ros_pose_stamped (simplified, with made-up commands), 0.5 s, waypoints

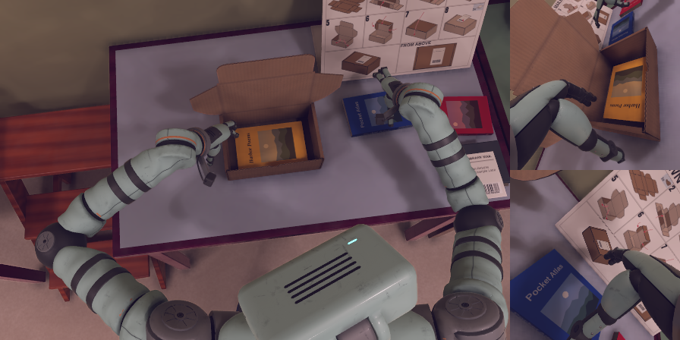R 637 -228 73, 1 0 -100, 99 14 1, 81, tips 13 -31 89, 18 110 90, 3 111 91. L 503 178 137, 1 -1 -100, -77 64 -1, 79, tips 13 7 104, 18 -84 106, 4 -85 105. Base. Camera 135 84 1084, 31 2 -95, -3 -100 -3
right_pose: {position: {x: 0.6372, y: -0.2276, z: 0.0731}, orientation: {x: 0.657, y: 0.754, z: 0.003, w: 0.005}}
right_gripper: {position: 0.0806}
right_thumb: {thumb_x: 0.0129, thumb_y: -0.0309, thumb_z: 0.0892}
right_index: {index_x: 0.0177, index_y: 0.1102, index_z: 0.0898}
right_middle: {middle_x: 0.0031, middle_y: 0.1107, middle_z: 0.0913}
left_pose: {position: {x: 0.5025, y: 0.1778, z: 0.1371}, orientation: {x: -0.423, y: 0.906, z: -0.005, w: 0.004}}
left_gripper: {position: 0.0791}
left_thumb: {thumb_x: 0.0127, thumb_y: 0.0071, thumb_z: 0.1039}
left_index: {index_x: 0.0177, index_y: -0.0841, index_z: 0.1059}
left_middle: {middle_x: 0.0038, middle_y: -0.0852, middle_z: 0.1052}
base: {forward: 0.0000, left: 0.0000, turn_left: 0.000}

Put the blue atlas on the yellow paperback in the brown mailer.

right_pose: {position: {x: 0.6365, y: -0.2280, z: 0.0309}, orientation: {x: 0.656, y: 0.755, z: 0.003, w: 0.005}}
right_thumb: {thumb_x: 0.0121, thumb_y: -0.0312, thumb_z: 0.0891}
right_index: {index_x: 0.0176, index_y: 0.1103, index_z: 0.0898}
right_middle: {middle_x: 0.0031, middle_y: 0.1107, middle_z: 0.0912}
left_pose: {position: {x: 0.5030, y: 0.1776, z: 0.1368}, orientation: {x: -0.423, y: 0.906, z: -0.005, w: 0.003}}
left_gripper: {position: 0.0799}
left_thumb: {thumb_x: 0.0127, thumb_y: 0.0078, thumb_z: 0.1041}
left_index: {index_x: 0.0177, index_y: -0.0855, index_z: 0.1058}
left_middle: {middle_x: 0.0038, middle_y: -0.0853, middle_z: 0.1052}
base: {forward: 0.0002, left: 0.0000, turn_left: 0.000}
